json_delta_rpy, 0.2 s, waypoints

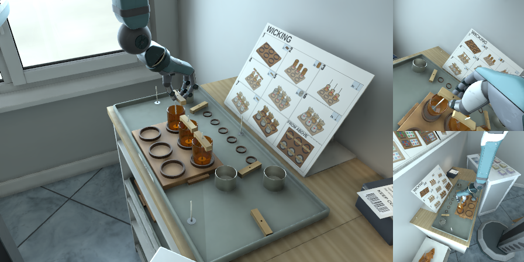R 488 244 148, -1 13 -99, 95 31 3, 11, tips 15 32 124, 20 57 126, 4 59 125. Camera 426 -598 627, 11 81 -58, 99 -13 0

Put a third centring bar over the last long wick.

{"arm": {"position": {"x": -9.1, "y": 13.0, "z": -6.8}, "rotation": {"roll": 0.5, "pitch": -0.1, "yaw": 1.4}, "grip": 0.00, "thumb": {"thumb_x": 2.1, "thumb_y": 15.3, "thumb_z": -4.8}, "index": {"index_x": -0.1, "index_y": -10.3, "index_z": -3.7}, "middle": {"middle_x": 0.7, "middle_y": -3.8, "middle_z": -1.7}}}
